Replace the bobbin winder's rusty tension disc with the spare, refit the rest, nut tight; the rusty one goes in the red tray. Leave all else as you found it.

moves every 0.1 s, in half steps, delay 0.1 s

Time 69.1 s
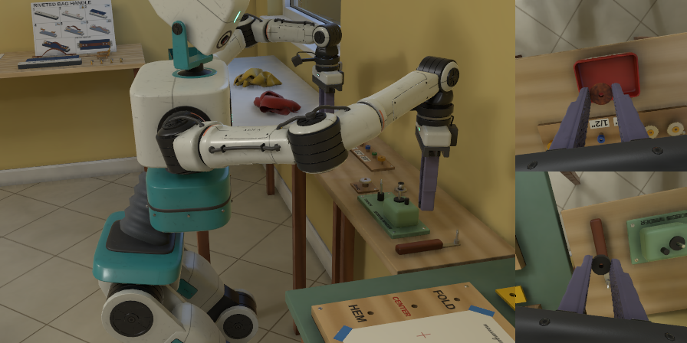C522 R580633528499600500511500599025e522582484 L543641667500600500479500598031e486576716

L500534504
L500518500
L500506500
hold
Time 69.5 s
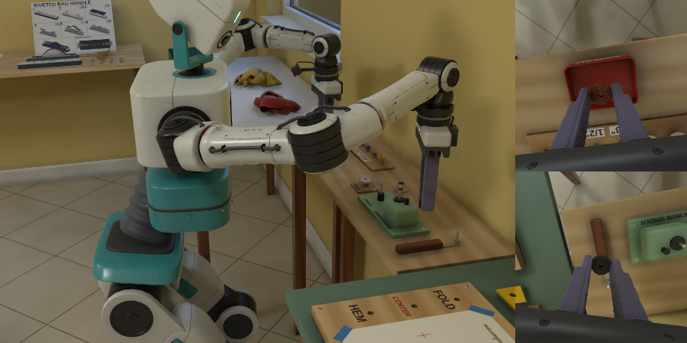C522 R580633528499600500511500599025e522582484 L543646668500600500479500598031e486578717

hold
L500510500
L500522500
L500534500
L500540500
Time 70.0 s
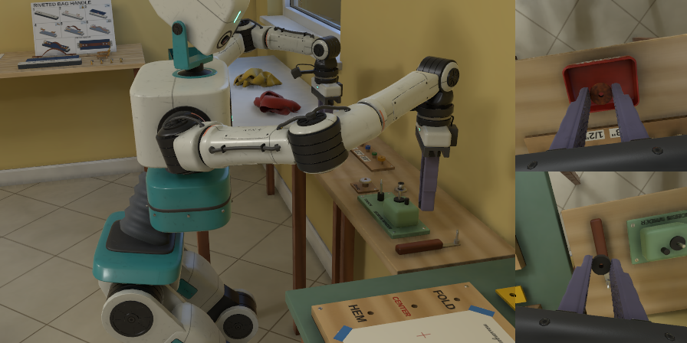C522 R580633528499600500511500599025e522582484 L543649668500600500479500598031e486580717

L500534500
L500524500
L500516500
L500512500500500500511
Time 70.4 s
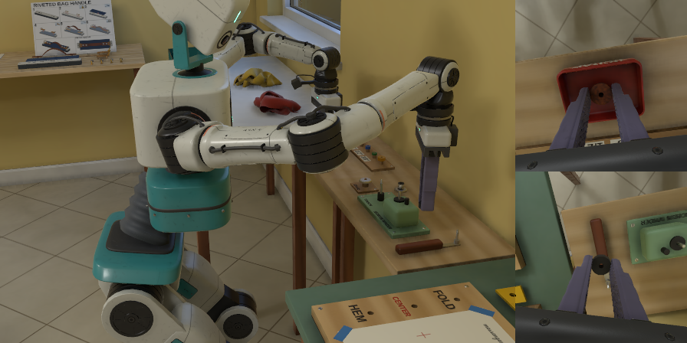C522 R580633528499600500511500599025e522582484 L543656668500600500479500598031e487582717

L500506500
hold
hold
hold
